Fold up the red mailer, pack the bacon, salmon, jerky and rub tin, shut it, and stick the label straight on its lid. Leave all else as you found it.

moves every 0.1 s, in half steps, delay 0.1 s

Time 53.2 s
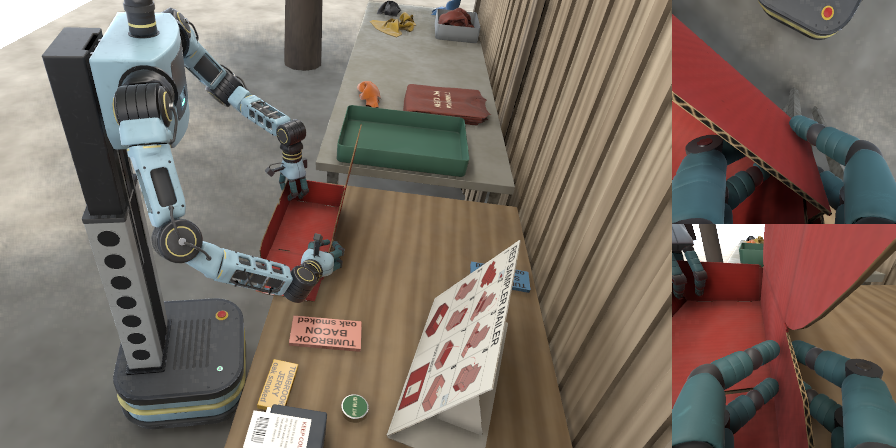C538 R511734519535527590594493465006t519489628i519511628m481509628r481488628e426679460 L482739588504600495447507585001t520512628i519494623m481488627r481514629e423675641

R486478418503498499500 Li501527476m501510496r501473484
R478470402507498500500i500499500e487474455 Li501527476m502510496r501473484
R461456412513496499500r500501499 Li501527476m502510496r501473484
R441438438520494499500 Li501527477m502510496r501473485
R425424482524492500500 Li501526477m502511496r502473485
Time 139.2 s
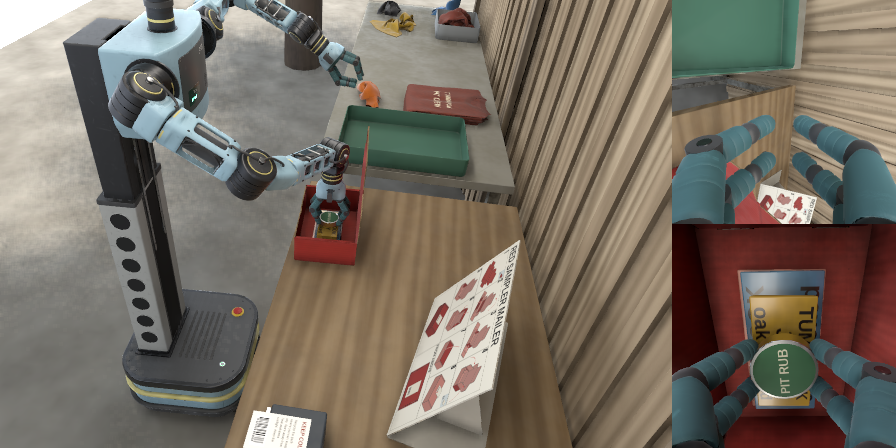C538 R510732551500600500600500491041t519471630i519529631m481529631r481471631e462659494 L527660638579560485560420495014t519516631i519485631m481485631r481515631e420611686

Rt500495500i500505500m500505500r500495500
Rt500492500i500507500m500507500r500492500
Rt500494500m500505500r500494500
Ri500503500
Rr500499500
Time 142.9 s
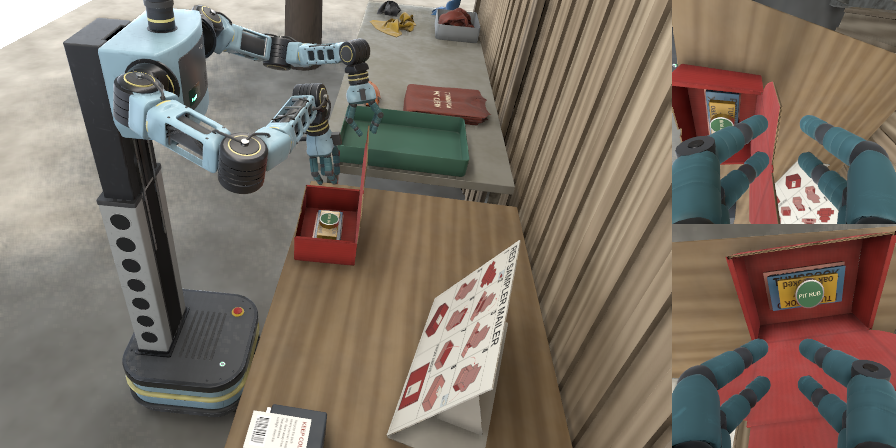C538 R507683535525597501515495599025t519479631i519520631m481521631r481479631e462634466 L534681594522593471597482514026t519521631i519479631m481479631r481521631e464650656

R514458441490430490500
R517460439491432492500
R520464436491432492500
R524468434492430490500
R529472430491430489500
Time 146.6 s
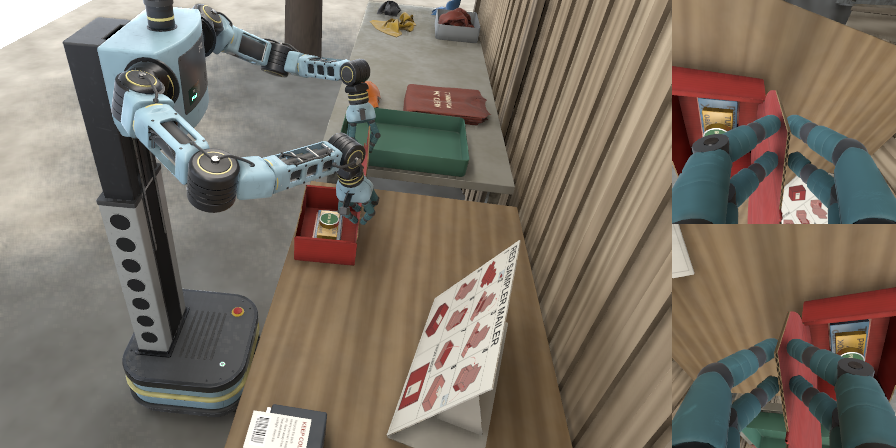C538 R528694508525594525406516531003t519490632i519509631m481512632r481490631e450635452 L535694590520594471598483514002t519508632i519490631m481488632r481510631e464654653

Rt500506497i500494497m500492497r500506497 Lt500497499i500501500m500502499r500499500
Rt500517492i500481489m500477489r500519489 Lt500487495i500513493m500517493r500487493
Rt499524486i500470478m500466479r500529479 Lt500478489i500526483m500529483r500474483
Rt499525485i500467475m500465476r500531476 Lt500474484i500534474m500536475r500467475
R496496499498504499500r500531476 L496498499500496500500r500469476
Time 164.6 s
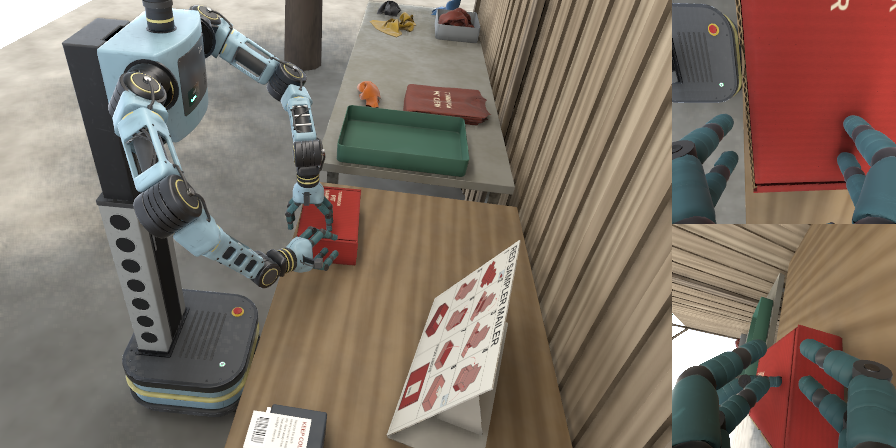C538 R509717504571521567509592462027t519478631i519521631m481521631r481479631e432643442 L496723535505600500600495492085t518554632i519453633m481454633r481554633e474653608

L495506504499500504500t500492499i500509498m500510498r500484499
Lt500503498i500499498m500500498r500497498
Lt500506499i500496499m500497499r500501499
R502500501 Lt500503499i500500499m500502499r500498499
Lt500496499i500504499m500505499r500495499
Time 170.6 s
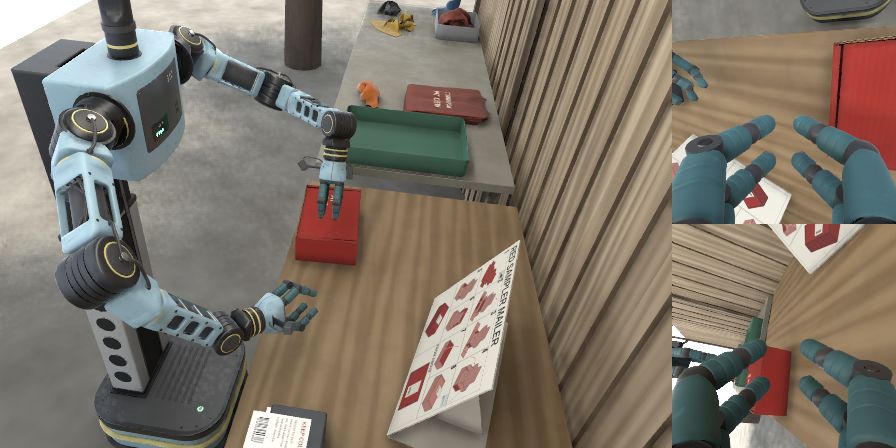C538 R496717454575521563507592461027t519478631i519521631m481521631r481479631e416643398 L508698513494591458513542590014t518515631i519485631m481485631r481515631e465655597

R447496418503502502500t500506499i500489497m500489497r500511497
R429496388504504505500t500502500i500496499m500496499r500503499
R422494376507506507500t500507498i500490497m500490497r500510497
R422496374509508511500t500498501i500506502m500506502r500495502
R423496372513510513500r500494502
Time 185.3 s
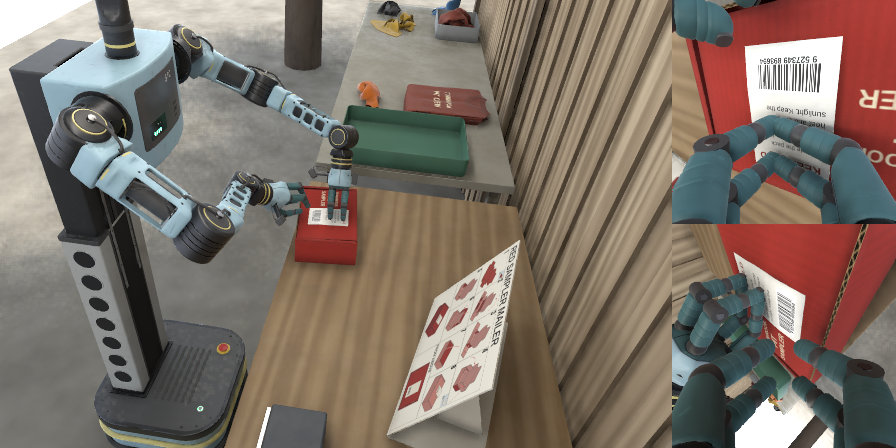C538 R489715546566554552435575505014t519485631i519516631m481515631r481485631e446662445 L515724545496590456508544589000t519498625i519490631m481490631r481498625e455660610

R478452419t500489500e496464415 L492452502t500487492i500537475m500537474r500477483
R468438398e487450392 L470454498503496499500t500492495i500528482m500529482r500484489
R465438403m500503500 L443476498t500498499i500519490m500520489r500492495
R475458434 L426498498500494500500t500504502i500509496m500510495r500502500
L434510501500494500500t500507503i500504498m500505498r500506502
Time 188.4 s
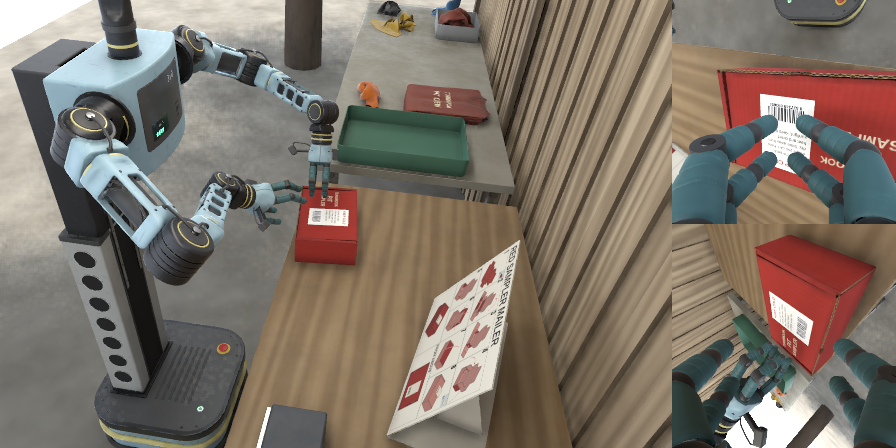C538 R481700521566554552434575505083t519450631i519549631m481549631r481451631e440650419 L501710553499591458504542591014t519517632i519487631m481486632r481511631e445651627

R486476464 L467446604m500480498
R486478464 L469446602i500492498
R485478465 L469446602
R488482472 L476456578
L485474546
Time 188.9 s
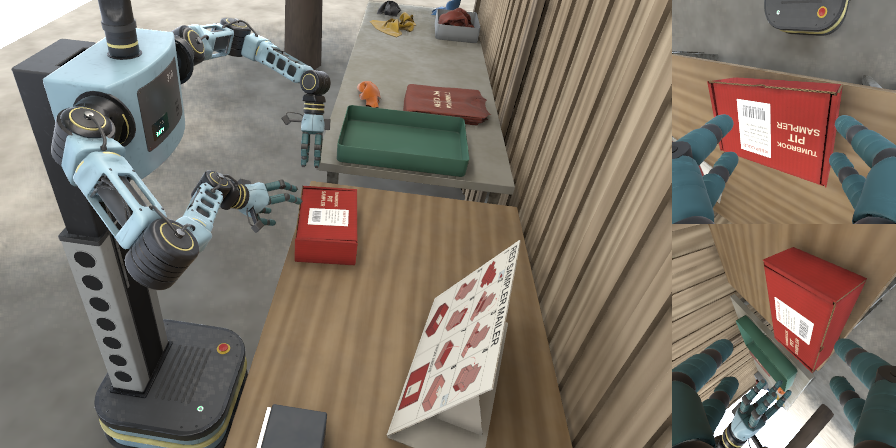C538 R478694514566554552434575505084t519450631i519550631m481550631r481450631e436646412 L494697577499591458504542590084t519550631i519450631m481450631r481550631e432634639

hold
hold
hold
hold
hold
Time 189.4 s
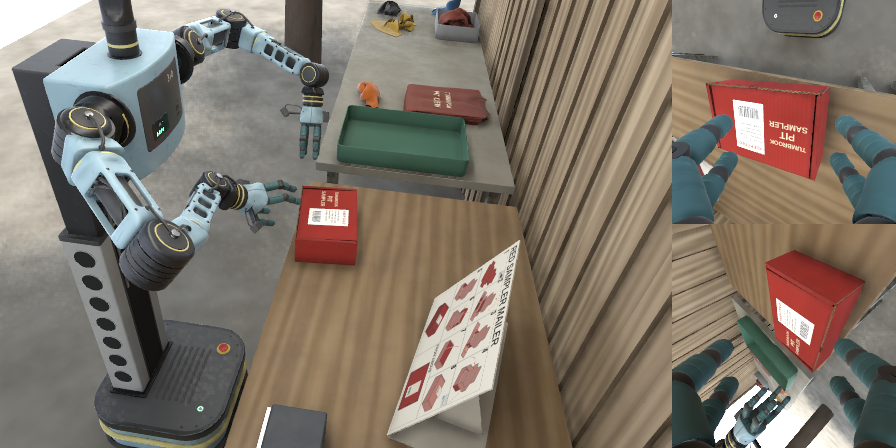C538 R477694512566554552434575505084t519450631i519550631m481550631r481450631e435645410 L494695581498591458504542590085t519550631i519449631m481450631r481550631e429628641

hold
R496498499 L497498498
hold
L497498498
hold
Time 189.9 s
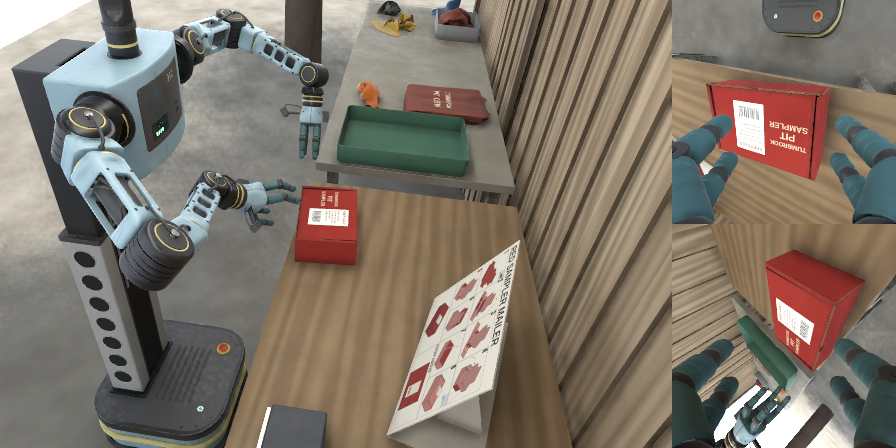C538 R477693512566554552434575505084t519450631i519550631m481550631r481450631e435645410 L493695581498591458504542590085t519550631i519449631m481450631r481550631e429628641

hold
hold
hold
hold
hold
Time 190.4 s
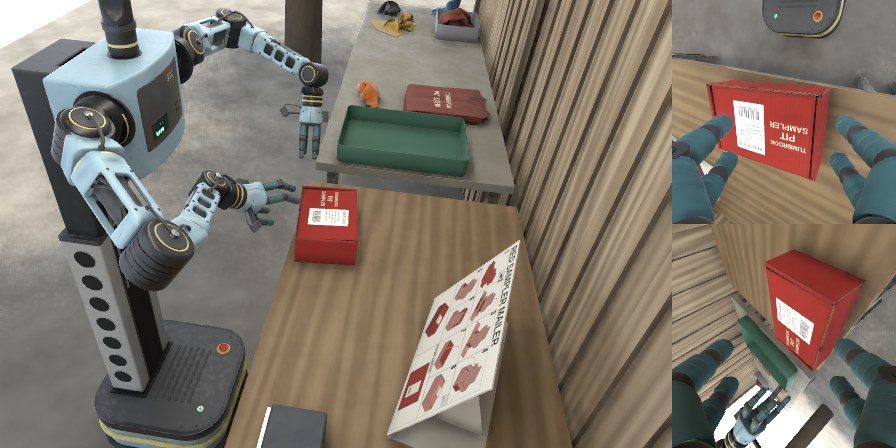C538 R477693512566554552434575505084t519450631i519550631m481550631r481450631e435645410 L493695581498591458505542590085t519550631i519449631m481450631r481550631e429628641

done
